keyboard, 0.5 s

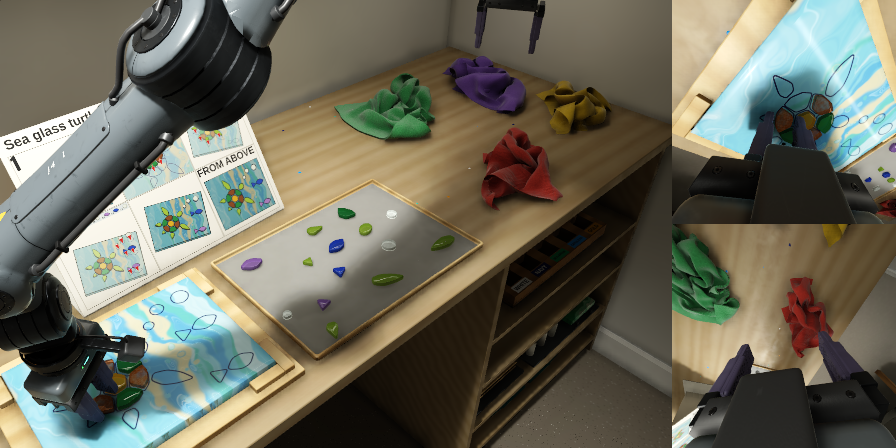R 336 454 1191, 0 100 0, 95 0 -30, 94. L -314 661 493, 5 98 20, 22 -21 95, 29. Base. Camera 708, 0 61 80, 100 1 0

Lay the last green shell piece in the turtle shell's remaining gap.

L> d9 r19 w13
